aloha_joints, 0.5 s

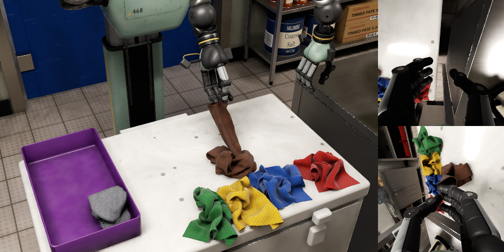R joints 123 3 -111 107 -71 -10 13, 571 31 1050, 60 -1 -80, -80 0 -60, 0, tips 0 -6 143, 23 3 144, 0 11 147, -23 3 145. L joints 128 46 -135 94 -73 24 41, 555 369 1002, 0 1 -100, 0 100 1, 34, tips 0 26 145, 23 -25 147, 0 -25 147, -23 -25 147. Torso joints 716. Base. Camera 1524 -527 1780, -72 34 -60, 43 90 0
[2.236, 0.796, -2.361, 1.633, -1.270, 0.419, 0.715, 0.27, 0.000, 0.026, 0.145, 0.023, -0.025, 0.147, 0.000, -0.025, 0.147, -0.023, -0.025, 0.147, 2.153, 0.056, -1.945, 1.875, -1.234, -0.175, 0.232, 0.00, 0.000, -0.006, 0.143, 0.023, 0.003, 0.144, 0.000, 0.011, 0.147, -0.023, 0.003, 0.145, 0.716, 0.000, 0.000, 0.000]

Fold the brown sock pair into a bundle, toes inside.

[2.236, 0.795, -2.361, 1.632, -1.270, 0.419, 0.714, 0.27, 0.000, 0.027, 0.145, 0.023, -0.025, 0.147, 0.000, -0.025, 0.147, -0.023, -0.025, 0.147, 2.332, 0.111, -1.956, 1.970, -1.215, -0.123, 0.261, 0.00, 0.000, 0.000, 0.140, 0.023, 0.003, 0.144, 0.000, 0.003, 0.144, -0.023, 0.003, 0.144, 0.715, 0.000, 0.000, 0.000]
